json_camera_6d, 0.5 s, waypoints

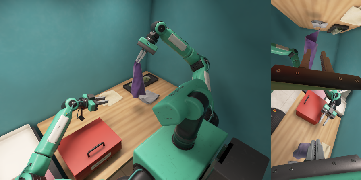R 16 -169 908, -53 83 17, -85 -52 -13, 3. L -186 60 959, 73 -10 68, -63 -50 60, 27. Base. Camera 841, 3 -79 -61
{"right": {"position": [0.016, -0.169, 0.908], "rotation": [0.017, 0.213, -0.977, -0.847, -0.517, -0.128], "gripper": 0.003}, "left": {"position": [-0.186, 0.060, 0.959], "rotation": [-0.275, 0.861, 0.427, -0.625, -0.498, 0.601], "gripper": 0.027}, "base": [0.000, 0.000, 0.000]}

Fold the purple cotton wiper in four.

{"right": {"position": [0.016, -0.167, 0.906], "rotation": [0.106, 0.218, -0.970, -0.861, -0.467, -0.199], "gripper": 0.003}, "left": {"position": [-0.181, 0.057, 0.960], "rotation": [-0.299, 0.849, 0.436, -0.556, -0.527, 0.643], "gripper": 0.027}, "base": [0.000, 0.000, 0.000]}
